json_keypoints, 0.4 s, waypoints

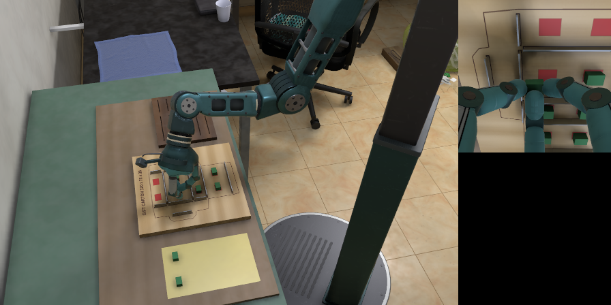R 350 325 63, -1 1 -100, 16 -99 -1, 10, tips 0 -18 152, 16 9 153, 3 -2 142. Base. Camera -134 980 1016, 33 -62 -71, -89 -46 0
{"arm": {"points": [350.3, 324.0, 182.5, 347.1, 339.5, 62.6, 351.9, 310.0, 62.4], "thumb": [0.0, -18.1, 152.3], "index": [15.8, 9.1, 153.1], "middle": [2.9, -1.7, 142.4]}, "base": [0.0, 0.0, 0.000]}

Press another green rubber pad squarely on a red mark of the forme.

{"arm": {"points": [361.0, 313.0, 171.0, 358.9, 323.0, 51.1, 362.1, 303.3, 51.0], "thumb": [0.0, -11.9, 149.6], "index": [6.7, 3.9, 148.9], "middle": [2.6, -1.7, 142.7]}}
